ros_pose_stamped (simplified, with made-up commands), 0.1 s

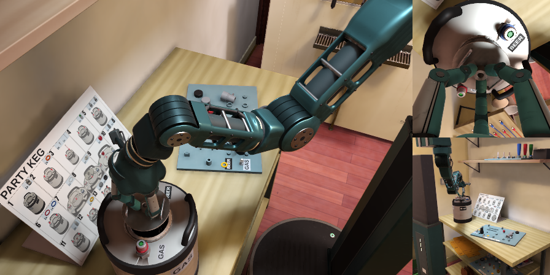R 518 307 1087, 0 -1 -100, -96 -27 0, 15, tips 0 -16 152, 13 7 152, -14 8 153. Base. Camera 321 665 1705, 14 -67 -73, -98 -20 0
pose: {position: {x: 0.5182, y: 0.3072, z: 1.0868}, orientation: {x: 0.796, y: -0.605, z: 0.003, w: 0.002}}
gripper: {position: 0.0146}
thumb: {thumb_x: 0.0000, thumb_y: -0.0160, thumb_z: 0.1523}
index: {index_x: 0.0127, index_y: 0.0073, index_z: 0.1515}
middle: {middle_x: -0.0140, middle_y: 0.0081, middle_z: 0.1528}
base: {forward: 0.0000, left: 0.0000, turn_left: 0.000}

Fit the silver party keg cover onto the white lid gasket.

pose: {position: {x: 0.5171, y: 0.3081, z: 1.0817}, orientation: {x: 0.799, y: -0.602, z: 0.002, w: 0.000}}
gripper: {position: 0.0005}
thumb: {thumb_x: -0.0010, thumb_y: 0.0010, thumb_z: 0.1433}
index: {index_x: -0.0051, index_y: -0.0026, index_z: 0.1407}
middle: {middle_x: 0.0060, middle_y: -0.0079, middle_z: 0.1388}
